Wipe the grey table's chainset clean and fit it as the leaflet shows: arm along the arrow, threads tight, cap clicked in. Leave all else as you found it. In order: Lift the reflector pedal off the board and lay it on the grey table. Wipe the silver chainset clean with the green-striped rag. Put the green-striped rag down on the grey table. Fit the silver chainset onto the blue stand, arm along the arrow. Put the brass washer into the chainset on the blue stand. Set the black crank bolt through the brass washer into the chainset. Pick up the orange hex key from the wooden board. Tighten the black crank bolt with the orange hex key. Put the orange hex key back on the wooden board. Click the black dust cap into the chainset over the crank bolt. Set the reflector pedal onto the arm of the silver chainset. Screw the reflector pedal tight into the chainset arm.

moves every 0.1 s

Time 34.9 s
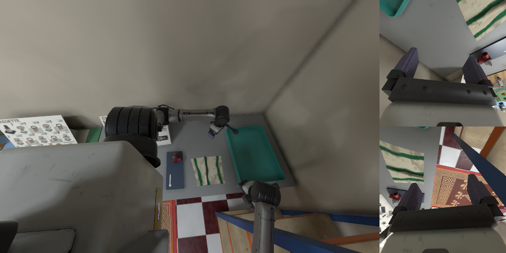C559 R573678262500600501547501412094e545635184 L545681351500600500431500428094e464641353 E586559

hold
R486505501500505500500 L500500503503501500500
R464512501500513500500 L500500506507502499500
R451517500500518500500 L498500509510502498500
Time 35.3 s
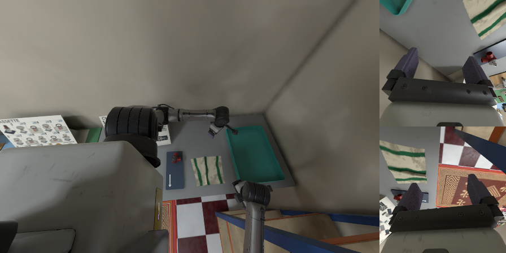C559 R562682262500600501535501406094e541639184 L545681352501600507429506429094e463641353 E586559

R452518499501521500500 L498500510511502498500
R462516496503523499500 L500499510510502499500
R470515493505526498500 L500499509510502499500
R477515490506528497500e464522484 L500500509511502499500
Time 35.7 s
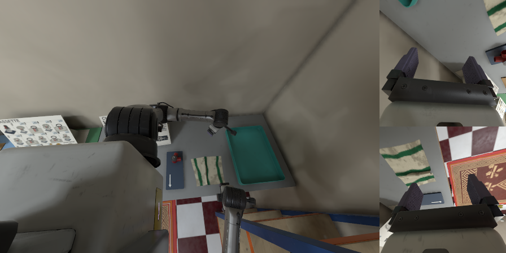C559 R547689260504600506498506400094e528649179 L545681357504597523428518434094e462639355 E586559

R481515488508529497500 L499500509511502499500
R483515488509529498500 L500499509511502499500
R484515487510529499500 L500499509510502499500
R484514488511529499500 L500499510510502499500
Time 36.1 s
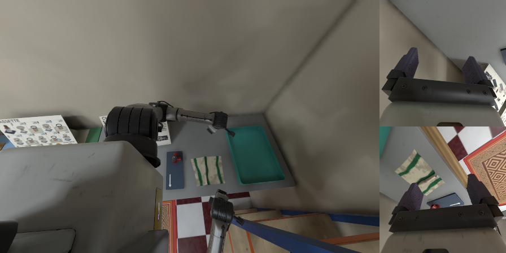C559 R540694255511598515461518410094e511657170 L545681360506593536426528439094e461637357 E586559

R483514488511529500500 L499499510511502499500
R483514487511528501500 L499500507508501499500
R484514487512528502500 L500500502
R484514487513528503500e451505486 L500500500501500500500
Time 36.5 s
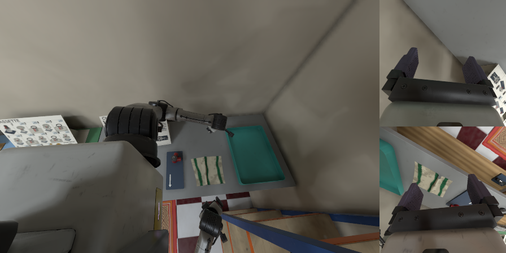C559 R532701249519594527423532445094e492661162 L545680363507588546425536444094e461637357 E586559

R484514488513527503500
R483514488514527504500
R484513488514527504500
R488510491511520503500
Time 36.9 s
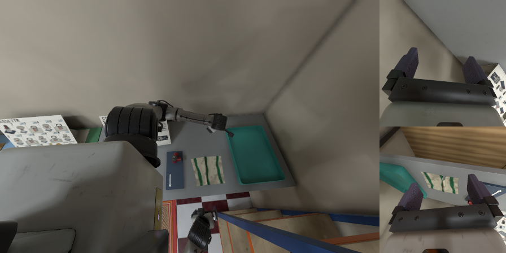C559 R525707243527589537407533487094e471661157 L544680363507588547425536444094e461636357 E586559

R494504496 L500500500
hold
R501500500500500500500
hold
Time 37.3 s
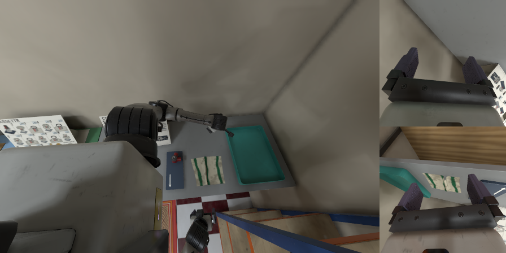C559 R524708243528588538406533491094e467660156 L545680363507588547425536444094e461637357 E586559

B500498503
B500494512
B500488523
B501481535
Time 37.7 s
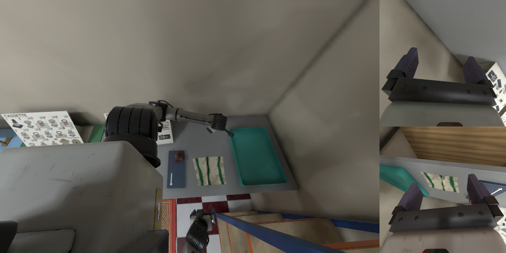C559 R524708243528588538406533491094e466660157 L544680363507588547425536444094e463637358 E586559

B500475545
B498470555
B498466562
B496463568
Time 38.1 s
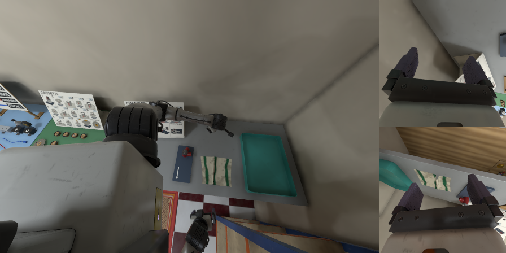C559 R524708243528588538406533491094e465661159 L545680363507588547425536444094e464637359 E586559

B493461573
B491459576
B488459577
B486460576
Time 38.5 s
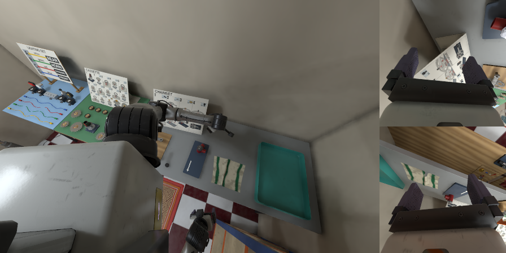C559 R524708243528588538406533491094e466661159 L545680363507588546425536444094e465636360 E586559

B484463573
B483467568
B484470562
B485475555
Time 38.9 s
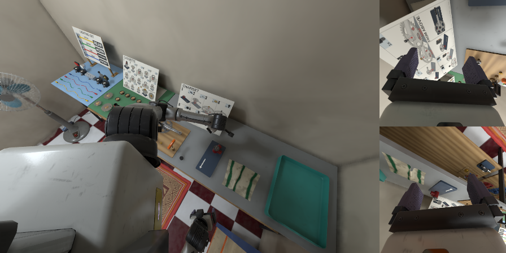C559 R524708243528588538406533491094e466661158 L545680363508588546425536444094e464636359 E586559

B486481546
B488486536
B492490525
B496495513
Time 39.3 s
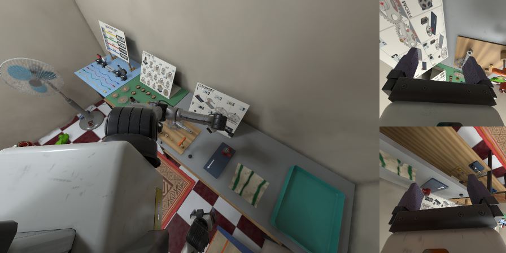C559 R524708243528588538406533491094e467660157 L544680363507588546425536444094e462636358 E586559

hold
hold
hold
hold
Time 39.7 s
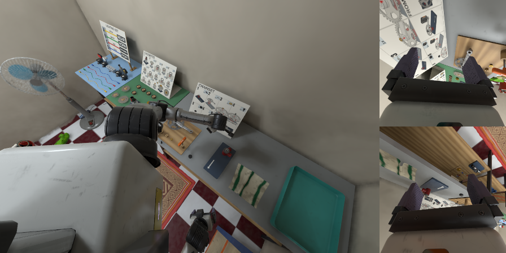C559 R524708243528588538406533491094e467660157 L545680363507588547425536444094e461637357 E586559

hold
hold
hold
E498500
E483499
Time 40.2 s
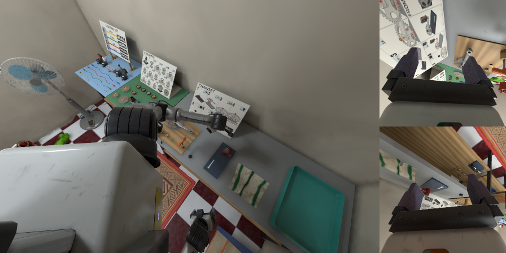C559 R524708243527588538406533490094e468660156 L544680364507588547426536443094e460637357 E586559

E454498
E420497
E391496
E374495
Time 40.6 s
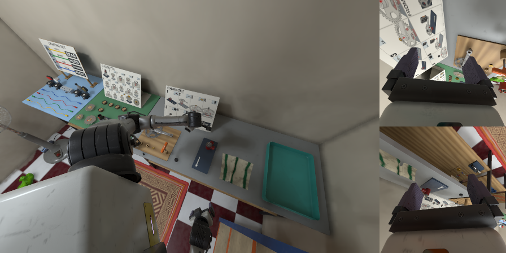C559 R521708249512588545415533459094e497661148 L498681369491588546450536421094e421637335 E566558

E372495
E385496
E413497
E448498
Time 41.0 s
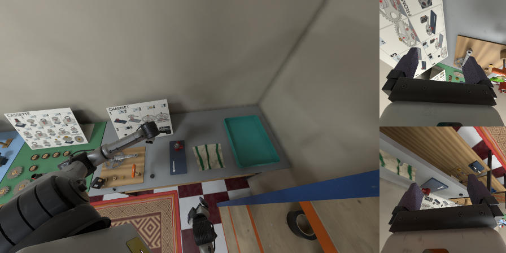C558 R513708255490588546443533425094e538661155 L438681351470588537491536407094e386637286 E538557

hold
hold
hold
hold
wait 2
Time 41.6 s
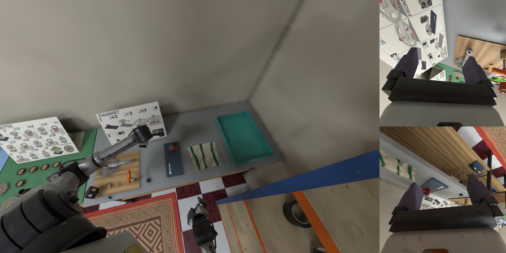C557 R512708255488588546447533422094e542661157 L432681348469588535496536407094e383637279 E535557

L490499489497514502481
L480497478495528504500
L474496474495532506500e454454493
L477497476495532506500e458448497
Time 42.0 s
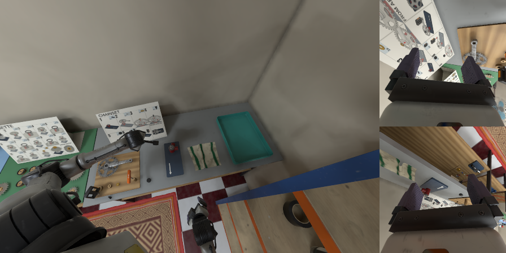C557 R512708255488588545447533422094e542661157 L424680340476589540464530412084e369624276 E535557

L478497477495532507500
L475497477495531509500
L474498478494530511500
L475499480494530512500
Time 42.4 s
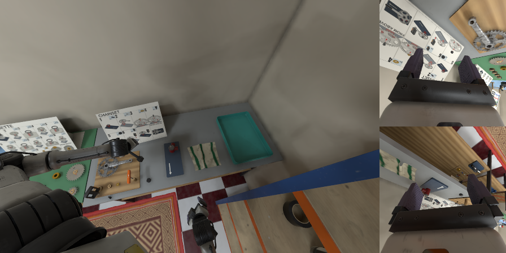C557 R512708255488588546447533422094e542661157 L414679330484589542424516437075e356601277 E535557

L474500482493529513500e488466497
L472500483492528515500e489483483
L470500483491528516500e489494471
L470500483490528516500e490507456
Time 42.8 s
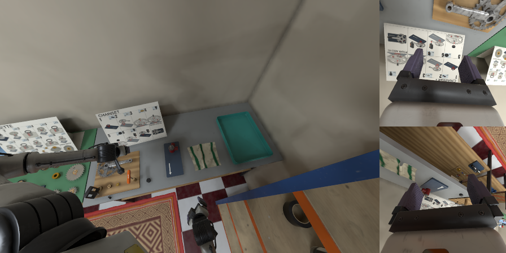C557 R512708255488588546447533422094e542661157 L402678322482591538403491476075e351591270 E535557

L471500482490527516500e493518445
L472501480490528515500e498522441
L473501478490528515500e502520442
L472500476489528515500e506518444
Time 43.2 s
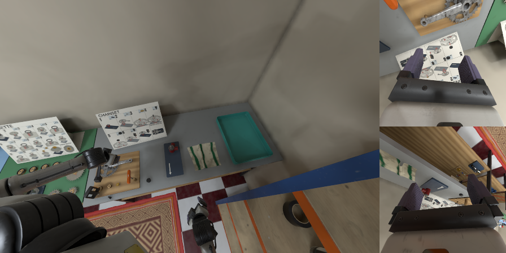C557 R512708255488588546447533422094e542661157 L389679313477591533407469521075e350599246 E535557

L473500475488528515500e509517446
L474502473488528515500e512515450
L476505473488527515500e513512457
L477507474488525517500e513511464
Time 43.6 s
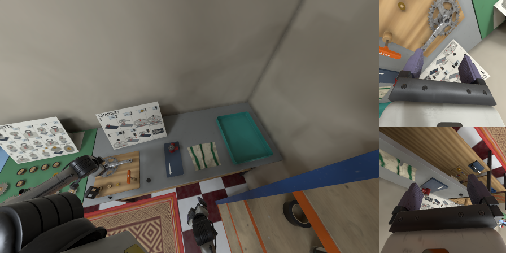C557 R512708255488588546447533422094e542661157 L379679303470591528429459557075e354605224 E535557

L479511475489524519500e514512470
L481515475489522520500e516515474
L483519476488520523500e520521476
L485523477488518525500e525527477
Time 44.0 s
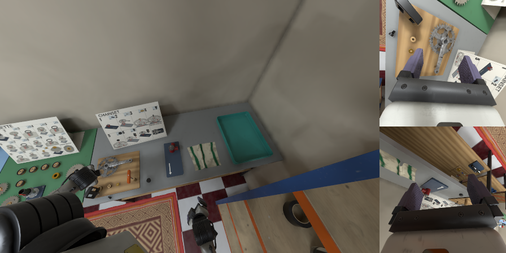C557 R512708255488588546447533422094e542661157 L369686291451583525472458586075e362612212 E535557

L487525477488516526500e523525484
L488526476487515527500e513517496
L487526477486514527500e507514506
L487526478485512527500
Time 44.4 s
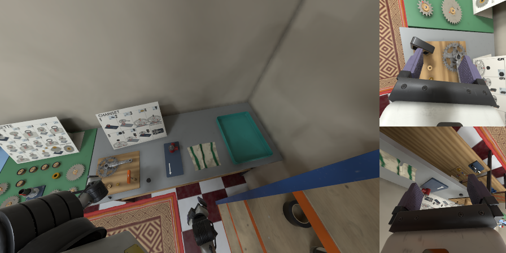C557 R512708255488588546447533422094e542661157 L363697280426563525509473596075e368620209 E535557

L488526477484510526500
L490523479484508524500
L494514487490505515500
hold
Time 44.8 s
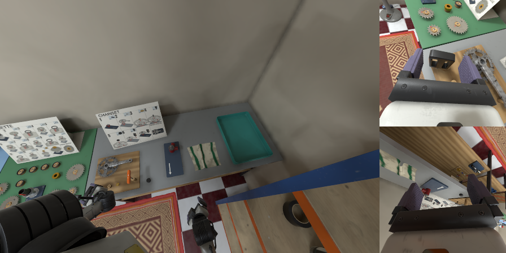C557 R512708255488588546447533422094e542661157 L359706272412542524525498597075e372627213 E535557

L499500500499500501500
hold
hold
L495517502500501499500
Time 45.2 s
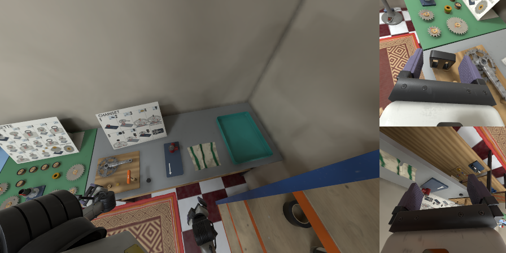C557 R512708255488588546447533422094e542661157 L359706272412540524526500597075e372628214 E535557

L490532505500503499500
L491528505500503499500
L495516503
L497507501
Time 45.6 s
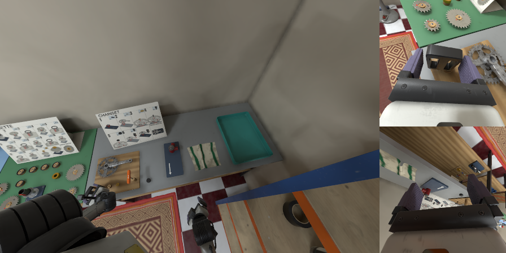C557 R512708255488588546447533422094e542661157 L355717274413541527529500596075e374632218 E535557

hold
hold
L500500499500500500460
L500500499500500500460
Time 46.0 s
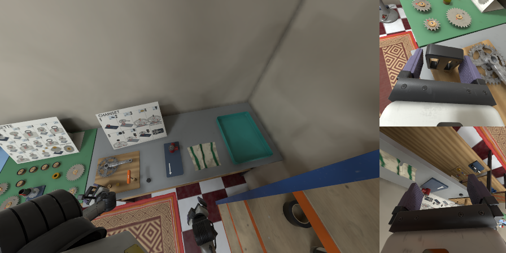C557 R512708255488588546447533422094e542661157 L355718274413541527529500596075e375633218 E535557

L500500500500500500460
hold
hold
L500500500500500500460
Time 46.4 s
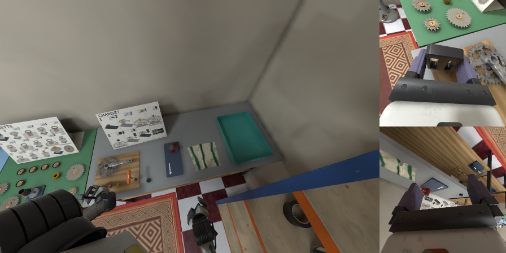C557 R512708255488588546447533422094e542661157 L355718274413541527529500596061e375633218 E535557

L500500500500500500490
L500500500500500500490
L500499499500500500490
L502492499
L504483499
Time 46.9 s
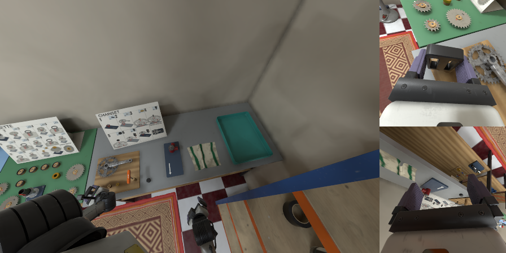C557 R512708255488588546447533422094e542661157 L356715273413542527529500596061e374632217 E535557

L507474498
L510471497
L507481498
hold
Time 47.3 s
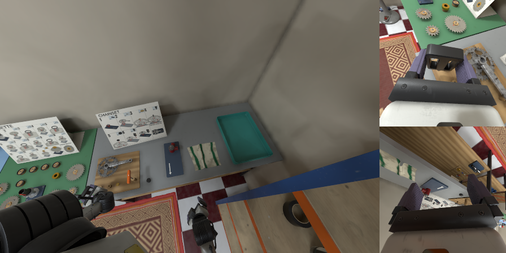C557 R512708255488588546447533422094e542661157 L359706273413542527529500596061e371626214 E535557

L500499500
hold
L502496499
L510477497
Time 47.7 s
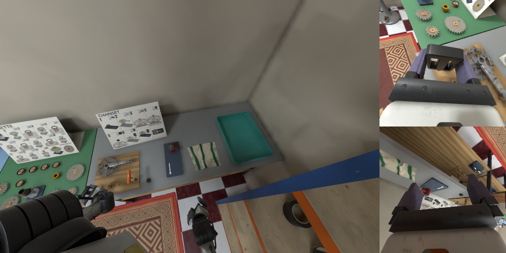C557 R512708255488588546447533422094e542661157 L360704272413541527529500596061e371626213 E535557

L517459496500499499500
L519458499503498495500
L518469504506497489500
L516484512508495482500
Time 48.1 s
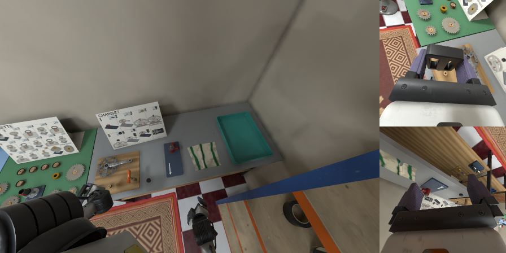C557 R512708255488588546447533422094e542661157 L368689273418551526525491596061e367618208 E535557

L513495518511493475500
L513500521512491472500
L514501521510489472500
L516501521510487473500e508508494
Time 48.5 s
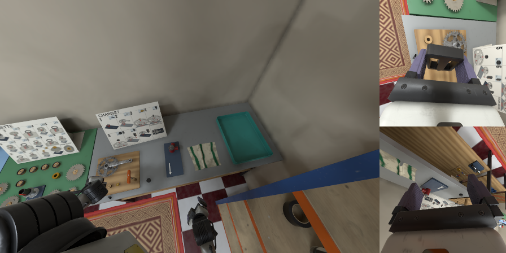C557 R512708255488588546447533422094e542661157 L374689282441576526501469595061e367616206 E535557

L518500522510486474500e525522485
L521500522510484476500e534532486
L524500522511482478500e529530496
L527500524511481480500e526530504
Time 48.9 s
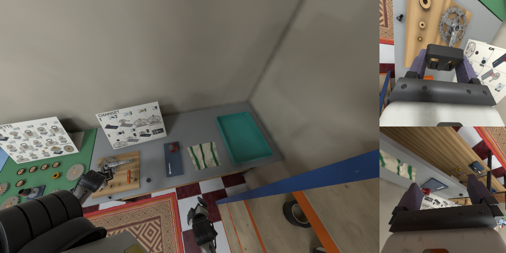C557 R512708255488588546447533422094e542661157 L384689292464589527465460585061e379628202 E535557

L529499524511479481500e529532507
L534500525512477483500
L536500525512475484500
L538500524511475484500e540531514
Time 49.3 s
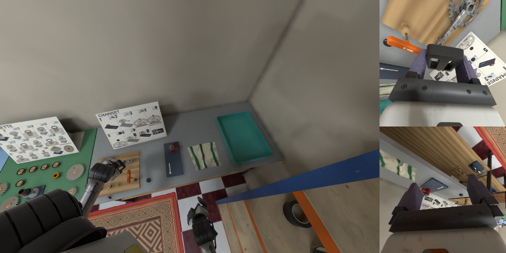C557 R512708255488588546447533422094e542661157 L399689303478592533428462557061e395643206 E535557

L538499523510475485500e542528515
L538499520509474485500e550527513
L540500516508473484500
L541501512507473484500
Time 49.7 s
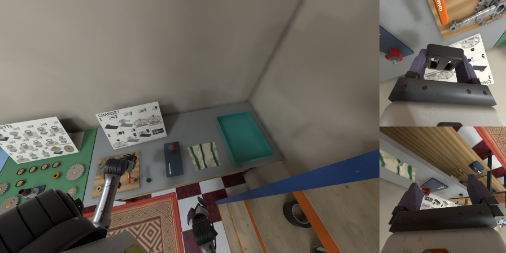C557 R512708255488588546447533422094e542661157 L416689311485591538404477518061e416655212 E535557

L540502510506474484500
L536507509505477486500e539507506
L531515508503480488500e519503505
L521526508502486491500e509502505
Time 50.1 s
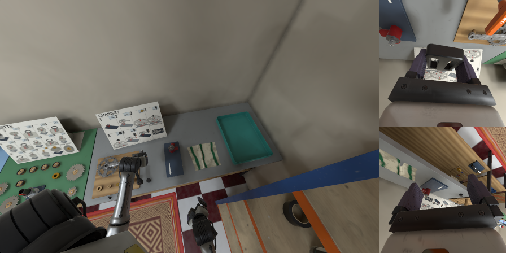C557 R512708255488588546447533422094e542661157 L431694315491591539401497484061e434659215 E535557

L512538508502491494500e497502506
L505548508e492502508
L499552508e495503512
L498547507500500500500e498503513
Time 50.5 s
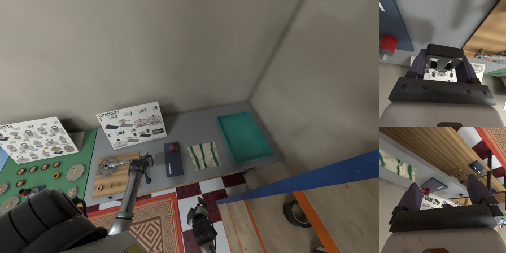C557 R512708255488588546447533422094e542661157 L433716319492591540402501478061e433660219 E535557

L498539505
L498528504
L498518503
L499510502
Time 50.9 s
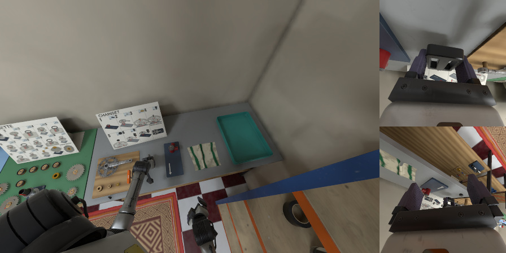C557 R512708255488588546447533422094e542661157 L433727320492591540402500478061e433661224 E535557

L499505501
hold
L500500500
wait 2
L500509500
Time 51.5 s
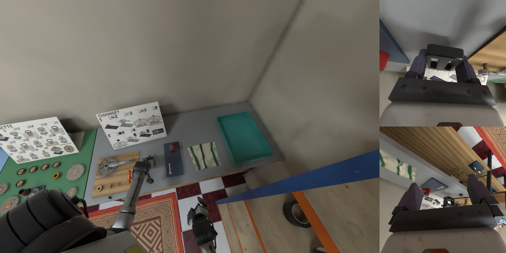C557 R512708255488588546447533422094e542661157 L432728321492591540402500478061e433661224 E535557

L499518500
L499517500
L500512500500500500514
L500506500
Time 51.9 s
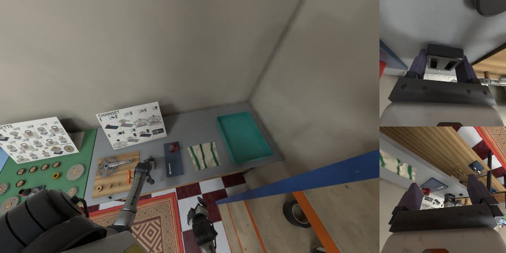C557 R512708255488588546447533422094e542661157 L432735321492591540402500478061e433662227 E535557

hold
hold
L500500499
hold
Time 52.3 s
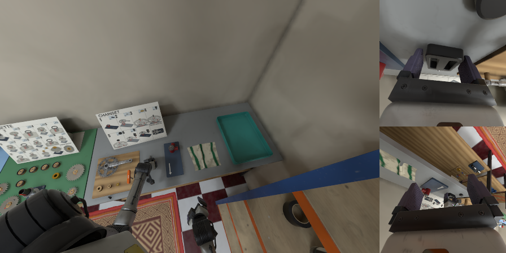C557 R512708255488588546447533422094e542661157 L432735320492591540402500478075e433662227 E535557

L500499500
L500492500
L500484499
L500478497
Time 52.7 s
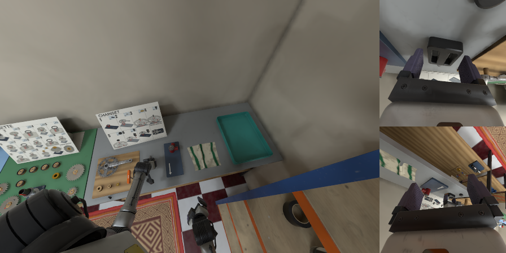C557 R512708255488588546447533422094e542661157 L432730320492591540402500478075e433661225 E535557

L501473495
L502470494
L501472495
L500484497
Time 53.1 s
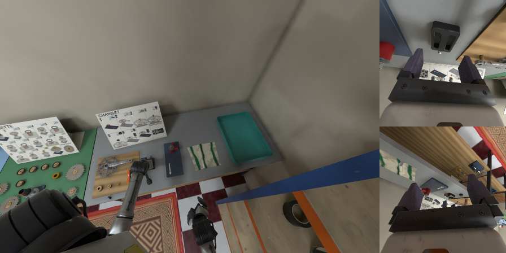C557 R512708255488588546447533422094e542661157 L433718318492591540402500478075e433660220 E535557

L500495499
hold
hold
L524501506501503496495
L548501512502506492500
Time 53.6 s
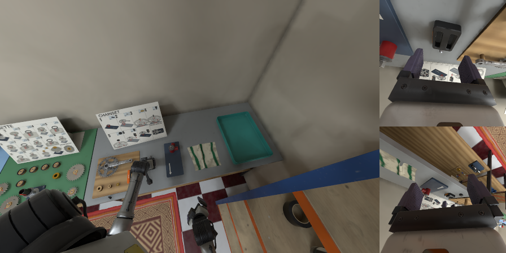C557 R511708255488588546447533422094e542661157 L436718319494591540402503480075e434660220 E535557

L559501514502507491500
L557501512502507491500
L555501512501507492500
L555501513501507493500
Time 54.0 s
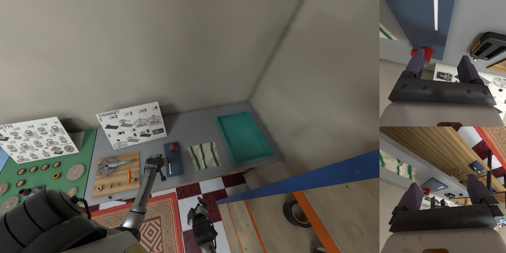C557 R512708255488588546447533422094e542661157 L462719324510590542402516491070e443662226 E535557

L556500513501506494500e514503520
L556501512500506495500e509503523
L554501512500506496500
L554501512500506497500
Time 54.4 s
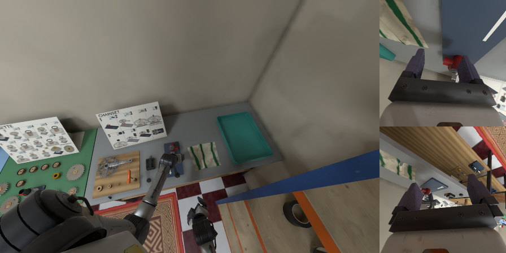C557 R512708255488588546447533422094e542661157 L486719330521588542403523500070e450663235 E535557

L555501512500505500500e523499526
L553501512499504503500e522497531
L552501513499504508500e529493532
L551501512499503511500e530491536
